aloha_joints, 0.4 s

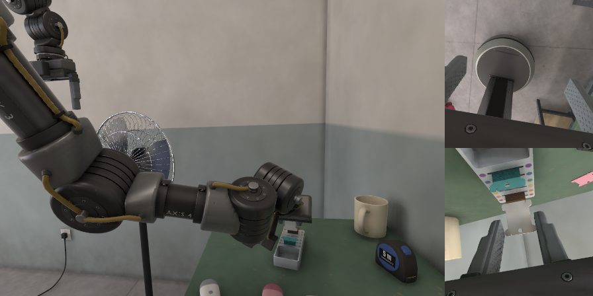R joints 26 7 83 74 -46 -59 151, 504 -647 900, 75 -19 -64, 22 97 -2, 34. L joints 123 -7 -123 89 -53 34 -172, 511 -19 1210, 0 0 -100, 0 -100 0, 110. Torso joints 906. Camera -76 -584 1163, 98 17 -13, 16 -99 -4
[2.153, -0.131, -2.144, 1.547, -0.925, 0.591, -3.009, 1.00, 0.460, 0.125, 1.455, 1.298, -0.809, -1.021, 2.634, 0.31, 0.906]

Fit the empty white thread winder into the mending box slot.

[2.153, -0.131, -2.144, 1.546, -0.925, 0.591, -3.008, 1.00, 0.446, 0.134, 1.443, 1.260, -0.780, -0.988, 2.609, 0.29, 0.906]
